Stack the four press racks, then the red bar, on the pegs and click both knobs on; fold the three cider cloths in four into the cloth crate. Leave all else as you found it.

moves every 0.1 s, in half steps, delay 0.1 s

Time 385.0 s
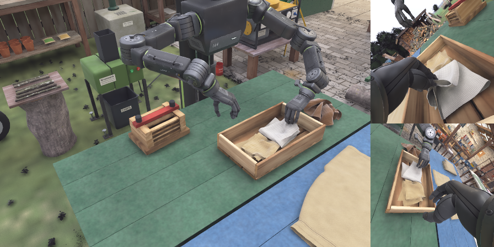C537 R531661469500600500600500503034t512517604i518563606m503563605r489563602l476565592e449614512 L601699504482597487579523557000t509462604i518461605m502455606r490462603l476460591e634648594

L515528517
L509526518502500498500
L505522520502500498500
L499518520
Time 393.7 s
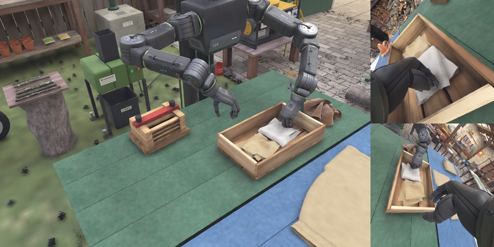C537 R531661469500600500600500503034t512517604i518563606m503563605r489563602l476565592e449614512 L601711514508599506580490559000t511449597i517465602m503460605r490462602l477460592e635643592

hold
hold
L500502504
Lt510472472
hold
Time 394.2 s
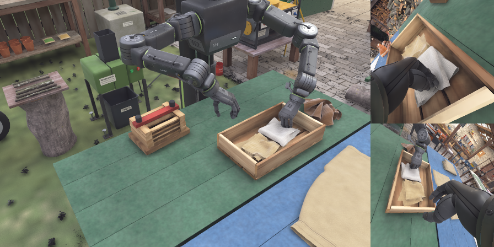C537 R531661469500600500600500503034t512517604i518563606m503563605r489563602l476565592e449614512 L601712514508599506580490559000t511448596i517465602m503461604r490462602l477460592e635643592

hold
R513498513 L500488504t509474475i497521485m502512492r500499500
R527498523 L502474504t505487491i498510494m501505496r500497500l499497500
R544498536 L504456504498500502500t502511505i500493501m500494500r500491500l499492500
R556500545498502500500 L506444504t501518508i501490503m500494501r500493500l500493500
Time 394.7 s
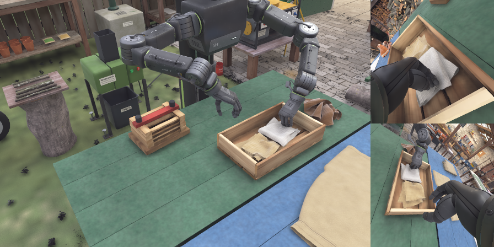C537 R534661472500600500600500503034t512517604i518563606m503563605r489563602l476565592e451614511 L601708514508599506580490560000t511449597i518463603m503460604r490459602l477457592e636641592

R562504551 L506436508498496504500t501523507i500486502m499489501r500489500l500490500
R566506553500504498500 L508432510498494504500t501519507i500492502m500494501r500496500l500496500
R566508553500504498500e535486482 L511428517496490506500t501523507i500487502m499489502r500493500l500494500e529462525
R566510551500504500500 L515424523496488506500t500520507i501490504m500493503r500499500l500498500
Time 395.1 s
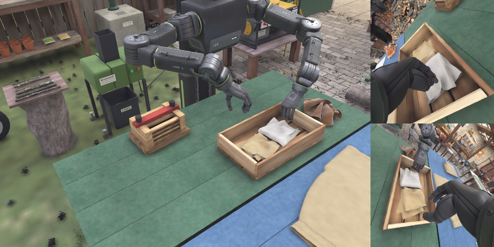C537 R545662480500600500600500501034t512517604i518563606m503563605r489563602l476565592e455612509 L602697515506600504578493562000t512452597i518460602m503457603r490450602l476449592e640636596

R566510551500504500500 L517424531496486506500t500525506i502484504m500488502r500494500l500493500
R566510553500504500500 L518426537496484506500t500521506i502489505m500494502r500500501l500499500
R566510553500504498500 L522438541496484506500t499526505i503484504m500489502r500495500l500495500
R568510553500504498500 L524452545496484506500t500516504i502491503m501497501r500501500l500501500
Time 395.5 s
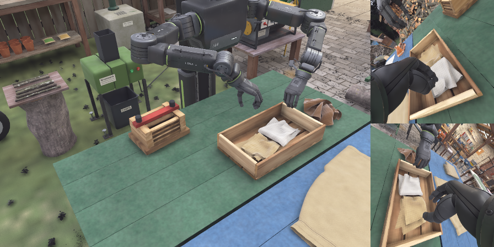C537 R557664489500600500600500498034t512517604i518563606m503563605r489563602l476565592e462610505 L605685521503600502572497569008t511470602i520449606m503448605r489447602l476445592e647629604

R568510551500506500500 L526470547496482506500t500511501i500492500m501493500r500494500l500495500
R570510551500506500500e567484479 L530484551498478504500t501509501i499491500m500491500r500492500l500492500
R570508551e569482481 L535494556500474502500
R570508549500504498500e575484484 L537498562500472500500i499495499m500495500
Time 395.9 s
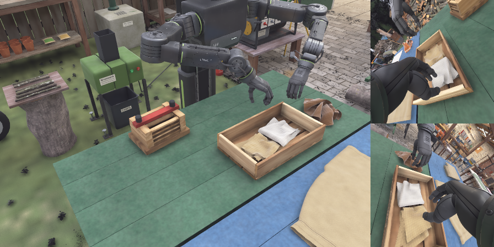C537 R569666497499600500600501495034t512517604i518563606m503563605r489563602l476565592e473608502 L610681529500600500563500578030t511482603i519439607m503439605r489439602l476437592e651627615

R570510549500506498500 L543500568500472500500i499499499
R572510549 L546500576500470500500t501501501i498500499
R572510547498506500500 L552498583500470500500
R574508548 L556498589500470500500e507486602
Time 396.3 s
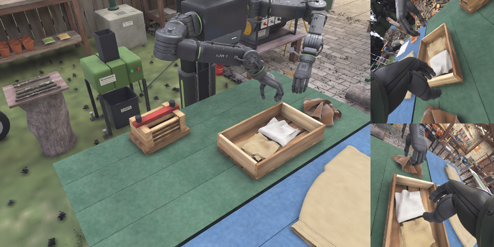C537 R581668505500600500600500492034t512517604i518563606m503563605r489563602l476565592e486606500 L618681541500600499548500588034t512484604i518438606m503438605r489438602l476436592e654625631

R574510546500506500500 L560498593502472500500
R572510545500506498500e584500502 L563500599502472500500
R572510545500506498500e586500506 L567500605502470500500
R572510545e586500510 L569500607500470500500
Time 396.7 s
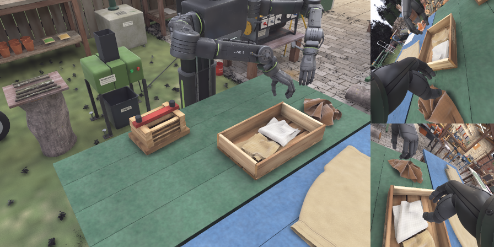C537 R595670513500600500599500489034t512517604i518563606m503563605r489563602l476565592e500606500 L630681558500600500532500595034t512484604i517438605m503438605r489438602l476436592e654623652

R566508541500504498500 L565498603500474500500
R558508535500504498500 L560498593502478500500
R545506526 L546498574502482500500
R531504520498502500500 L533500554502486500500
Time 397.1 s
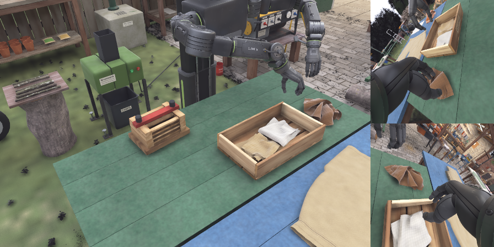C537 R606672520500600500599500487034t512517604i518563606m503563605r489563602l476565592e513607502 L641681575500600500518500598034t512484604i517438605m503438605r489438602l476436592e648621670

R518502511 L519500531
L507498514
R500500502500502498500
hold
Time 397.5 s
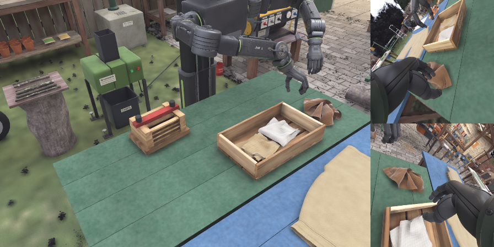C537 R608672521500600500599500486034t512517604i518563606m503563605r489563602l476565592e516607503 L643681579500600500514500599034t512484604i517438605m503438605r489438602l476436592e646621674

R496498500 L498498500
R496498500
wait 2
R494500498 L496500498
hold
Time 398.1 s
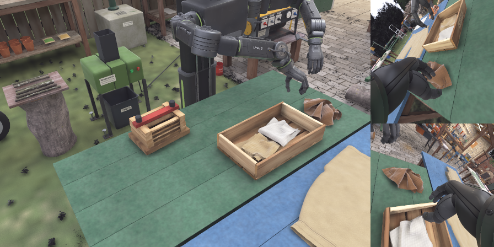C537 R608672521500600500599500485034t512517604i518563606m503563605r489563602l476565592e515607502 L643681579500600500514500599034t512484604i517438605m503438605r489438602l476436592e646621674

hold
R496498500 L496498500
R496498502
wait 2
L496504498500494500500
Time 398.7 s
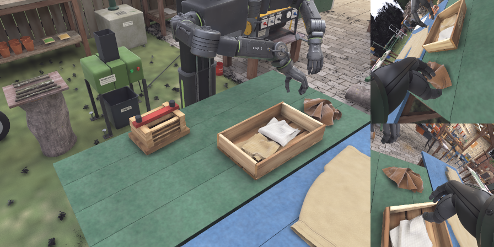C537 R608672521500600500599500485034t512517604i518563606m503563605r489563602l476565592e515607502 L643681578500600500514500599034t512484604i517438605m503438605r489438602l476436592e646621674

L496512496500486500500
L496522494500478500500
L496528492500472500500
L496532492500468498500
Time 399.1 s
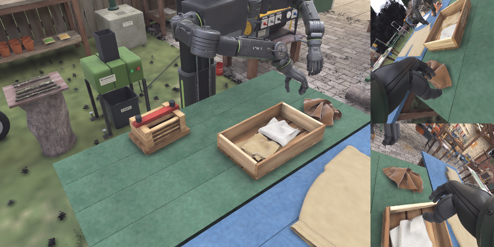C537 R608672521500600500599500485034t512517604i518563606m503563605r489563602l476565592e515607502 L643684577499600500505500600034t512484604i517438605m503438605r489438602l476436592e646622672

L496532490498466498500
L496532492498466498500
L496532490500466500500
L494532490500466500500
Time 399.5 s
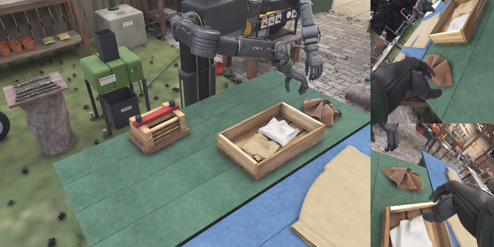C537 R608672521500600500599500485034t512517604i518563606m503563605r489563602l476565592e515607502 L643690576500600500485500599034t512484604i517438605m503438605r489438602l476436592e648623670

L494534490500466500500
L494534490500464500500
L496534492500464500500
L496532492500466500500
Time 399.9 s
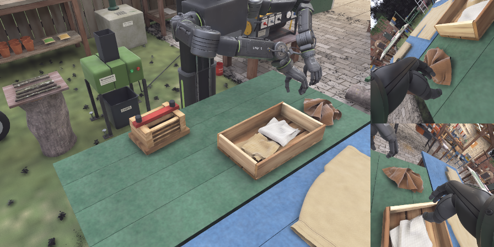C537 R608672521500600500599500485034t512517604i518563606m503563605r489563602l476565592e515607502 L643696574500600500465500594034t512484604i517438605m503438605r489438602l476436592e649626665

L496532490500466498500
L496528492500470498500
L496526492500474498500
L496518494500480500500e507508472
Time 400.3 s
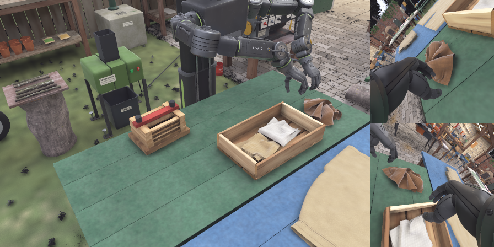C537 R608672521500600500599500485034t512517604i518563606m503563605r489563602l476565592e515607502 L643701572500600500448500585034t512484604i517438605m503438605r489438602l476436592e651630660

L498514496500484500500e505508478
L498506498e503504486
Le500504492
hold
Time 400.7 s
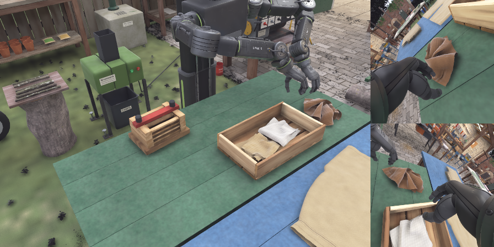C537 R608672521500600500599500485034t512517604i518563606m503563605r489563602l476565592e515607502 L643704572500600500440500580034t512484604i517438605m503438605r489438602l476436592e651631657

hold
hold
L496506498
L494514496
L492524494
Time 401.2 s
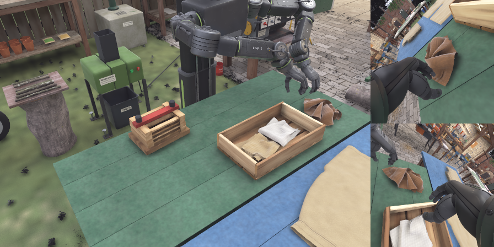C537 R608672521500600500599500485034t512517604i518563606m503563605r489563602l476565592e515607502 L642705571500600500440500580034t512484604i517438605m503438605r489438602l476436592e651632657

L492530492
L494530494
L496530496
L498526500
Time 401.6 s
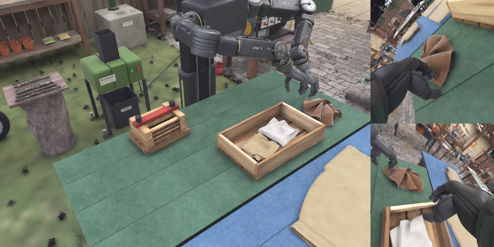C537 R608672521500600500599500485034t512517604i518563606m503563605r489563602l476565592e515607502 L642710570500600500441500580034t512484604i517438605m503438605r489438602l476436592e651635654

L498524500
L496520500
L498516500
L498510500
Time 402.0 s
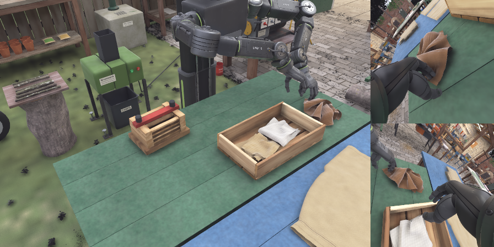C537 R608672521500600500599500485034t512517604i518563606m503563605r489563602l476565592e515607502 L642714570500600500440500580034t512484604i517438605m503438605r489438602l476436592e651636653

L498508502
hold
hold
hold
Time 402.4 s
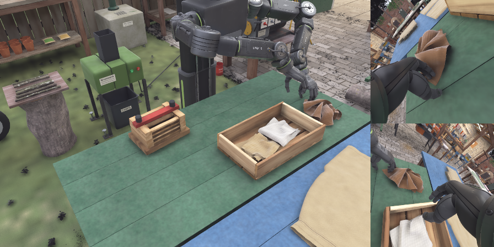C537 R608672521500600500599500485034t512517604i518563606m503563605r489563602l476565592e515607502 L642716570500600500440500580034t512484604i517438605m503438605r489438602l476436592e651637653

hold
L498500500
Li501500500
L498502500
Lt500497500i500502500m500502500r500502500l500502500
Lt501488498i500506499r500506500l500506500
Lt500498500i500502500r500502500l501501500
L496502502t501487497i500508498m500503499r500505500l501505500
L496502502t500502501i500501500m500502500r500501500l500501500
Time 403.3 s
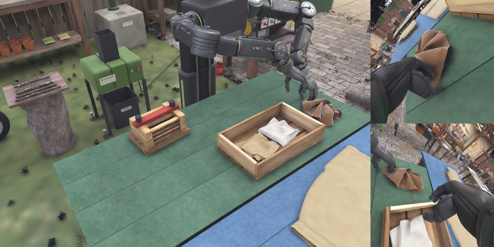C537 R608672521500600500599500485034t512517604i518563606m503563605r489563602l476565592e515607502 L642716570500600500440500580025t513478604i518441605m503440605r489441602l477439592e651637652

Lt500498500i500501500m500501500r500504500l500504500
L498502502t501488497i500507499m500504500r500503500l500503500
Lt500501501i500501501m500503501r500501500l500501500
Lt501489497i500505499m500503500r500502500l500502500
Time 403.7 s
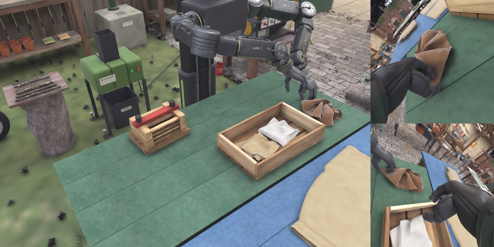C537 R608672521500600500599500485034t512517604i518563606m503563605r489563602l476565592e515607502 L642716570500600500440500580013t513470603i518446604m503443604r489445602l477443592e651637652

Lt503476488i499513495m500508498r500503500l500503500
Lt499503501i500500501m500501501r500502500l500502500
Lt499503502i500499501m500500501r500503500l500504500
Lt501492496i500507498m500503499r500503500l500504500
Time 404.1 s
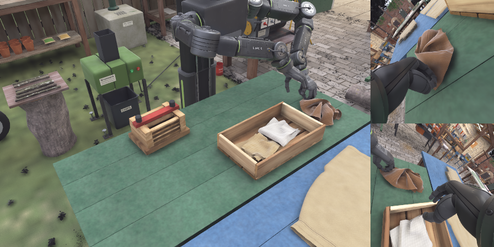C537 R608672521500600500599500485034t512517604i518563606m503563605r489563602l476565592e515607502 L642716570500600500440500580000t514462601i517451603m503448604r489447602l477445592e651637653

Lt499506503i500497502m500499502r500502500l500502500
Lt500499500i500500501m500500501r500503500l500502500
Lt502486493i500508497m500504499l500502500
L498502500t506466477i499518491m500510496r500504500l500504500
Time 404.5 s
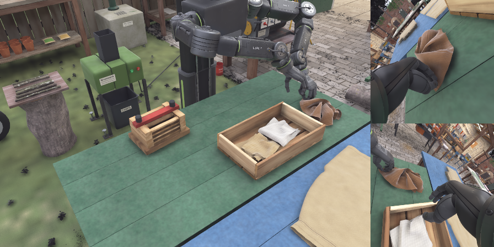C537 R608672521500600500599500485034t512517604i518563606m503563605r489563602l476565592e515607502 L642716570500600500440500580001t513465603i517453604m503449604r489450602l477449592e651637653

Lt508462468i499523487m501513494
Lt508469473
Lt500517507i499496502m500498502r500499500l500498500
L498500500t501510506i499498502r500501500l500501500
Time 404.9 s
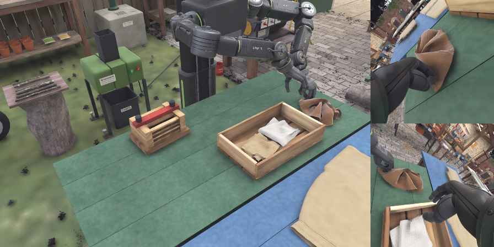C537 R608672521500600500599500485034t512517604i518563606m503563605r489563602l476565592e515607502 L642716570500600500440500580000t513449596i518457602m504454603r489454602l477452592e651637652

Lt503494497i499507497m500503499r500502500l500502500
Lt501510507i499499502m500500502r500505500l500506500
Lt501511507i499500502m500502502r500505500l501506499
Lt501511507i499500502r500505500l501507499
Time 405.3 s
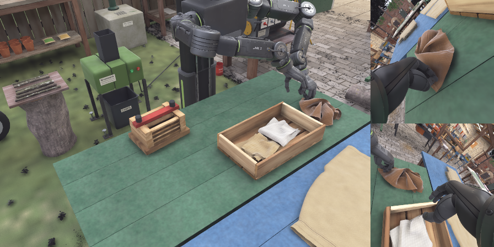C537 R608672521500600500599500485034t512517604i518563606m503563605r489563602l476565592e515607502 L642716570500600500440500580000t512453599i518456604m503455604r489456602l476455592e651637652

Lt501506504i499503500m500504500r500505500
Lt501504503i500505499m500505500
L498504502m500506500
L498502504
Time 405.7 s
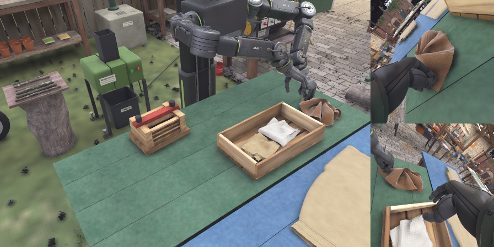C537 R607672521500600500599500485034t512517604i518563606m503563605r489563602l476565592e515607502 L642716569500600500441500580000t511455602i519456606m503457606r489461603l477460591e651637652

Lt502497499i498505498m501503498
Lt505476487i497517493m502508495
Lt509460468i496527484m502514491
Lt512457457i496532479m502517489
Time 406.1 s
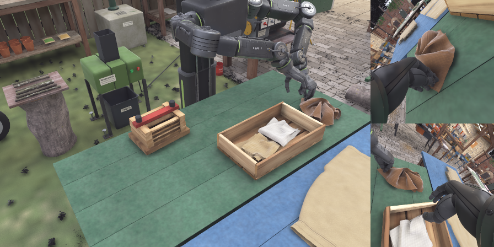C537 R608672521500600500599500485034t512517604i518563606m503563605r489563602l476565592e515607502 L642716570500600500440500580000t512453602i518456606m504459606r489462602l477461591e651637653

Lm501517489
Lt512461459
Lt512469468i496526482m501509494
L498498500t511473473i497524483
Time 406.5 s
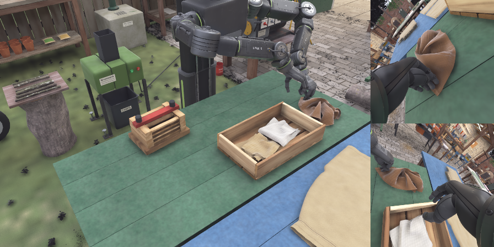C537 R608672521500600500599500485034t512517604i518563606m503563605r489563602l476565592e515607502 L642716570500600500440500580000t511440595i518463603m504468600r489462602l477461591e651637653

hold
L498494500t511473472
L498490500i497523484
L498484502498498498500t510476476i497520486m500505497r500499500l500499501
L496478502t506493494i498509495m500497501r500496500l499496501
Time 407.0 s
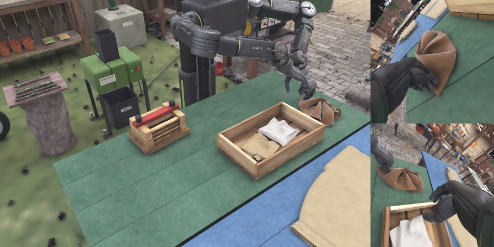C537 R608672521500600500599500485034t512517604i518563606m503563605r489563602l476565592e515607502 L642715570500600500440500580000t511440595i518464603m504468600r489462602l477460592e651637653

L496478504496502498500t503514506i500497501m499490504r500493500l500494500
L494478506496506496500t501530509i501488502m499484504r499487501l500491500
L494482508494508496500t500525509i499493502m499489504r500495500l500496500
L494484510494508496500t500529509i500489502m499486505r500493500l500494500
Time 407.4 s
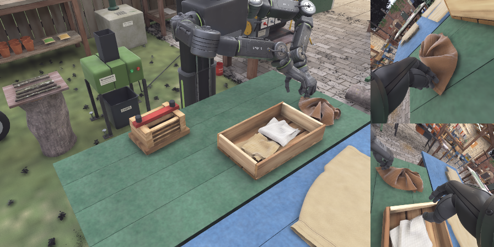C537 R608672521500600500599500485034t512517604i518563606m503563605r489563602l476565592e515607502 L641711571502600497442503581000t512444595i518460603m504466598r489452603l477453592e651635655

L493490512494508496500t499526511i501491502m499484507r501499499
L493492512494508496500t499532511i502485501m498482506r500493500l500492500
L491494512494508496500t498528512i503488502m498484507r500498500l500496500
L491494512492508496500t498534512i502482502m498480506r500494500l500493500
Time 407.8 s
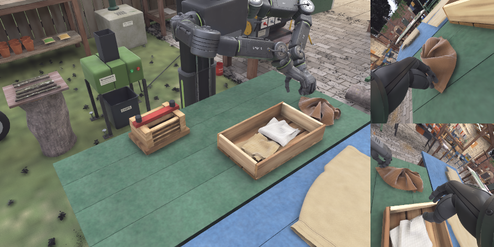C537 R608672521500600500599500485034t512517604i518563606m503563605r489563602l476565592e515607502 L641710572504600494446507584000t513448596i519459601m504462599r489447602l477446592e650634659

L491496512494508496500t497527510i502488503m498485506r500500499l500499500
L491498514494508496500t497531508i503484503m498482505r500495500l500494500
L491498512496508498500t498523506i502492503m499491503r500501500l500500499
L494498510t500513500i500492501m501491500r500494500l500495500
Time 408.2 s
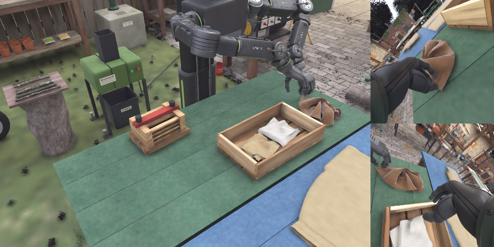C537 R608672521500600500599500485034t512517604i518563606m503563605r489563602l476565592e515607502 L639709574506599490450512586019t510476606i521444604m502445605r489444602l477442592e649634662

Lt501509500i499492501m501492501r500493500l500494500
Lt501507499l500493500
Li498496500
Lt501501499i498499500
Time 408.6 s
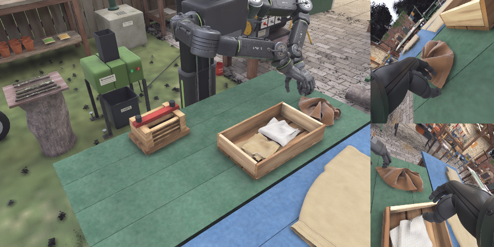C537 R608672521500600500599500485034t512517604i518563606m503563605r489563602l476565592e515607502 L639709575506599490451512587034t511484605i520437605m503438606r489437602l477436592e649633663

L496498502498500498500
Lt501500500
hold
Lt501500500i499501501m501500500
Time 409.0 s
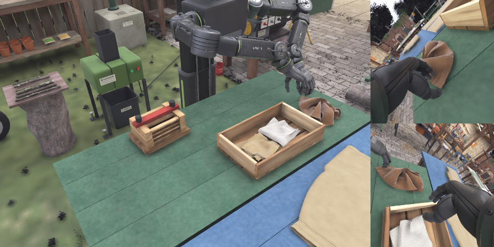C537 R608672521500600500599500485034t512517604i518563606m503563605r489563602l476565592e515607502 L639709575507599489451513586034t512484605i518437605m503437606r489437602l477435591e649633663

L498500500
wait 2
L500506500496502498500
L500512500492504496500
L502520500488506493500
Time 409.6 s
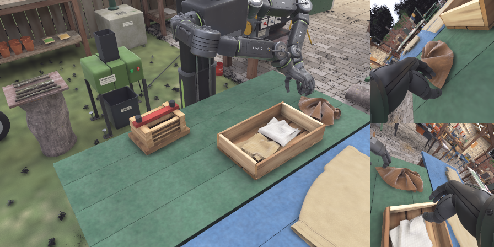C537 R608672521500600500599500485034t512517604i518563606m503563605r489563602l476565592e515607502 L639711575507599487452515587034t512484605i518438606m504437606r489437602l477435591e649634663

L500522500484506491500
L498520500
L498516500
L498508498
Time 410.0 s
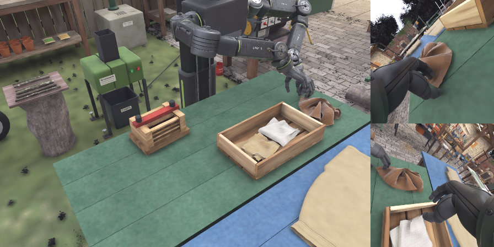C537 R608672521500600500599500485034t512517604i518563606m503563605r489563602l476565592e515607502 L640714574510597480455523587034t512484605i518438606m504437606r489437602l477435591e648636663

L500504494
L502502490
L505502488t501499500
L507502486
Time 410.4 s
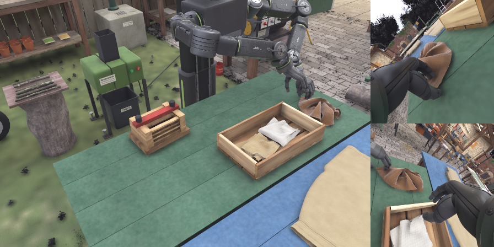C537 R608672521500600500599500485034t512517604i518563606m503563605r489563602l476565592e515607502 L640714573510597480455522587035t512485604i518438606m504437606r489437602l477435591e648637662

L507502486
L505502486t501498500
L502502490t501498500
hold
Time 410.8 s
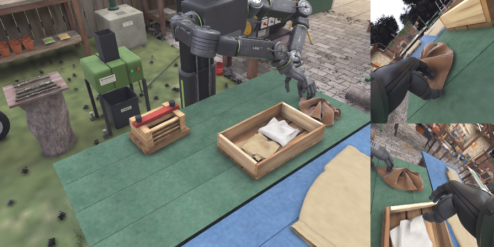C537 R608672521500600500599500485034t512517604i518563606m503563605r489563602l476565592e515607502 L641714571510597480455522587034t512484604i518438606m504437606r489437602l477435591e649637661

L500502498
hold
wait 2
L498502500502500500500t501498501i500501500m500501500r500501500l500501500
L498502500504500502500t500499501r500502500l500502500
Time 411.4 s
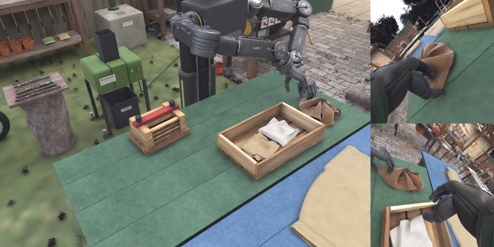C537 R608672521500600500599500485034t512517604i518563606m503563605r489563602l476565592e515607502 L642714571510597480455522587033t513483604i518438606m504437606r489437602l477435591e649637661

L498502498508500504500t500494499i500505499m500503499r500507500l500507500
L498502498512500507500t500499500i500501500m500501500r500502500l500502500
L498502498514500507500i500501500m500502500
L498500500514500507500t500501500l500499500
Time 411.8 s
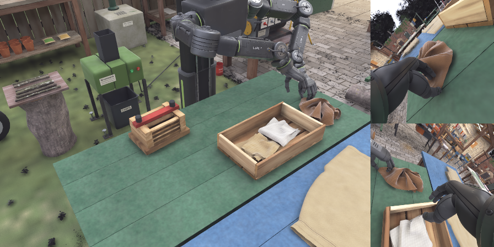C537 R608672521500600500599500485034t512517604i518563606m503563605r489563602l476565592e515607502 L642715571507599486455515588027t513480604i518440605m504439605r489441602l477439591e650637659

L498500500514500507500i500501500
L498500500512500505500t499500500r500502500l500501500
L498498500508500504500m500501500r500501500
L498498500506500502500
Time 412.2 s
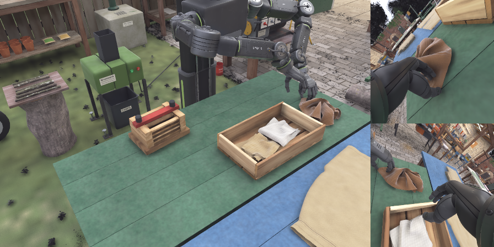C537 R608672521500600500599500485034t512517604i518563606m503563605r489563602l476565592e515607502 L642715571504600493454508589027t512480604i518441605m504440605r489441602l476439591e650636657

L498498500504500502500
hold
Lt501500500
hold
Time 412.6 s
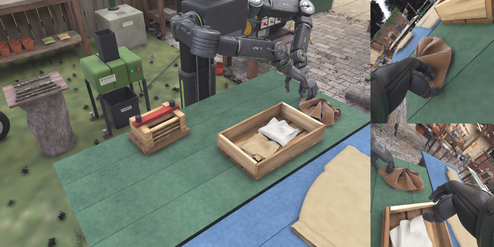C537 R608672521500600500599500485034t512517604i518563606m503563605r489563602l476565592e515607502 L642715571503600495454506589026t513480604i518441605m504441605r489441602l476440591e650636657

hold
L496500502
L496502502
L498504500
L498506500
hold
